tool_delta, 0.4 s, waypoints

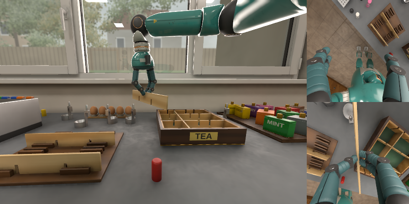R -34 32 461, 5 100 7, 83 -8 55, 0, tips 0 -8 145, 12 8 146, -12 8 147. L -378 -214 71, 0 100 0, 69 0 72, 126, tips 0 75 145, 12 -74 147, -12 -74 147. Base. Head -46 9. Camera 202, 0 16 99, 100 0 0

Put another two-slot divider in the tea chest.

R469593513498496556501t500529480i500476487m500475486 L500500500
